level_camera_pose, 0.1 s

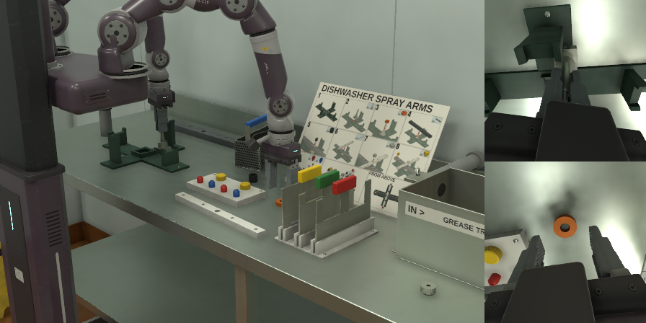R 87 663 1746, 0 100 0, 68 0 -73, 62. L -271 625 2200, -1 100 0, 46 0 -89, 13. Base. Camera 1494, -1 32 95, 100 2 0
R522666687500600500568500427062 L432656800499600500546500411013 B500500500

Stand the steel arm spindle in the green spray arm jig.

L432655800500600500546500411000
